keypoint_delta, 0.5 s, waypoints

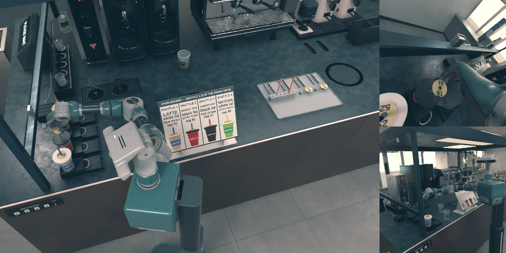R -689 1220 1007, -3 100 1, -82 -3 58, 42, tips 14 17 125, 24 74 126, 7 74 126, -10 41 61, -22 40 55. Base. Camera 1438, 0 77 64, 100 0 0

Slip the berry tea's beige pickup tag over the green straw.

R497542495487499508513501491t500505500i499498499m500498499r500499500l500500500 B500500500
